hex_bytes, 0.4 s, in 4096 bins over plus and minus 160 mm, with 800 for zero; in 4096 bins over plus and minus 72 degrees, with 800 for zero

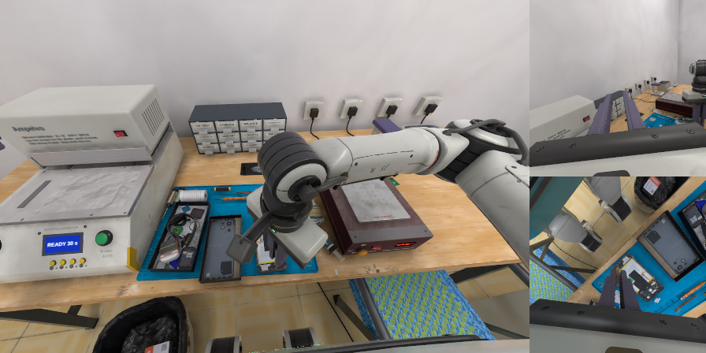R 29 391 143, 0 100 0, -66 0 75, 9. L -370 131 195, 62 -1 79, 79 0 -62, 24. Base. Head -5 46. Camera 485, 0 72 70, 100 0 0

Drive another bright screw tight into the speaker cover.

8028108077FF7FE24FFFF800800800800800800CFF800800800800800
